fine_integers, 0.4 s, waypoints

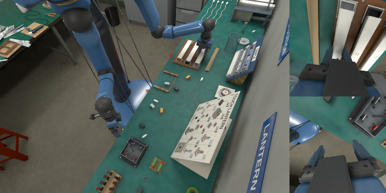R 268 -424 68, 3 -4 -100, 67 -74 5, 94. L 486 331 35, 0 0 -100, -100 0 0, 32. Base. Camera 670 -611 908, -36 42 -83, 86 49 -12
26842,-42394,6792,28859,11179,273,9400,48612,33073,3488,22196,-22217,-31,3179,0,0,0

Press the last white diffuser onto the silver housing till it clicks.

26819,-42381,6774,28861,11179,276,9400,48622,33073,3162,22202,-22219,-27,4778,-3,5,2
